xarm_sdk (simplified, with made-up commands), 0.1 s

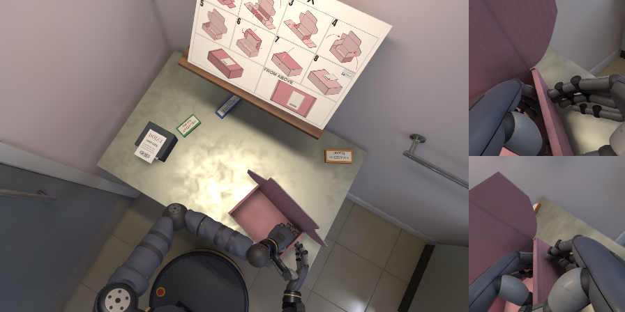R 485 -97 65, 40 90 -16, 87 -43 -23, 79, tips 26 -3 124, 21 90 126, 5 93 127, -13 95 122, -27 95 107. L 504 -82 29, -4 -26 -96, -100 9 2, 42, tips 14 -24 123, 18 -84 125, 4 -78 125, -13 -83 122, -27 -85 109. Base. Camera 434 114 1231, 17 13 -98, 63 -78 0
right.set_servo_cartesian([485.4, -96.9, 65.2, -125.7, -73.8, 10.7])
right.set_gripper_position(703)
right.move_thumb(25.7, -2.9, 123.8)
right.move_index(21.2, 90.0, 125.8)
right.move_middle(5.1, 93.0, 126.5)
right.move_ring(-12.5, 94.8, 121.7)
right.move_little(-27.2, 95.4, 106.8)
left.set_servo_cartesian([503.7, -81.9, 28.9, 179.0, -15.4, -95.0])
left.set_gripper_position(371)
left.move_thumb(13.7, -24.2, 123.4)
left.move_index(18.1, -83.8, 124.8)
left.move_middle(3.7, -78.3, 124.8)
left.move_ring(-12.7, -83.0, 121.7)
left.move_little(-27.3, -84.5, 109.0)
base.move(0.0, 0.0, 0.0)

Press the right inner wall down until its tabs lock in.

right.set_servo_cartesian([482.6, -92.4, 51.3, -124.3, -72.9, 11.5])
right.set_gripper_position(567)
right.move_thumb(12.6, 0.5, 124.5)
right.move_index(20.0, 85.7, 126.3)
right.move_middle(2.4, 83.4, 126.5)
right.move_ring(-12.6, 94.8, 121.7)
right.move_little(-27.2, 95.5, 107.2)
left.set_servo_cartesian([502.0, -83.6, 28.8, 178.7, -15.9, -95.9])
left.set_gripper_position(408)
left.move_thumb(15.2, -17.6, 123.8)
left.move_index(21.1, -78.2, 124.9)
left.move_middle(3.7, -80.5, 124.8)
left.move_little(-27.3, -84.7, 108.9)
